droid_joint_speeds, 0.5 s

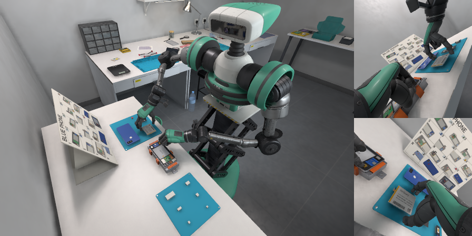R joints 26 69 -45 131 27 -65 61, 422 -223 828, 0 0 -100, 100 1 0, 70, tips 15 4 124, 24 90 125, 6 89 125, -10 40 66, -21 39 60. L joints -3 17 -34 120 10 -30 -2, 421 -49 837, 46 -38 -80, -62 51 -59, 0, tips 21 -44 80, 17 -52 126, 6 -44 74, -10 -40 66, -23 -39 60. Torso joints 252. Base. Camera 719 471 1527, -45 -60 -66, -81 59 2

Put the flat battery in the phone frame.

[-0.02, -0.01, -0.01, -0.02, -0.04, 0.02, 0.01, 0.26, 0.000, 0.000, 0.000, 0.000, 0.000, 0.000, 0.000, 0.000, 0.000, 0.000, 0.000, 0.000, 0.000, 0.000, 0.000, 0.03, -0.02, 0.02, 0.16, -0.01, -0.19, 0.03, 1.00, 0.000, 0.000, 0.000, 0.003, 0.004, 0.000, 0.000, 0.000, 0.000, 0.000, 0.000, 0.000, 0.000, 0.000, 0.000, 0.001, 0.001, -0.001, -0.001]
